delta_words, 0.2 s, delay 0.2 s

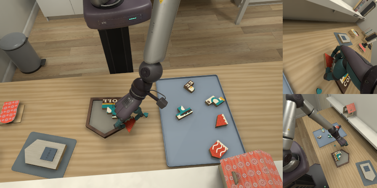R -71 674 316, 3 100 -5, -84 0 -54, 26, tips 17 19 107, 17 75 108, 6 45 63, -10 42 56, -22 42 51. Base. Camera 750, -3 83 55, 100 4 0

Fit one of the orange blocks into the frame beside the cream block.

R left 61 down 26 away 29 cw 33 close 15t500507498i501492498m500500500r500500500l500500500 B500500500
